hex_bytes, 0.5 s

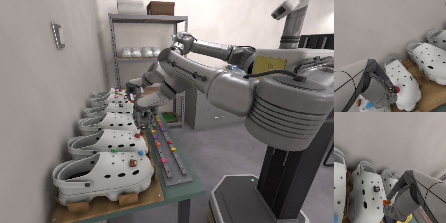R -192 286 852, -24 94 23, -84 -32 44, 8, tips 16 32 134, 17 66 135, 7 47 72, -11 45 63. L -90 288 549, -17 98 5, 95 15 29, 6, tips 16 -34 134, 17 -67 136, 7 -47 70, -11 -45 62. Camera 430, 0 39 92, 100 1 0

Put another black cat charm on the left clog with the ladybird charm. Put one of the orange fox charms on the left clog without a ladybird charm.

B219D481F62C772836FFF8008008008008008008028087DF7FF8127E17FC4EE8568D189C7FCFFF8008008008008008008017F37F18007F47F8
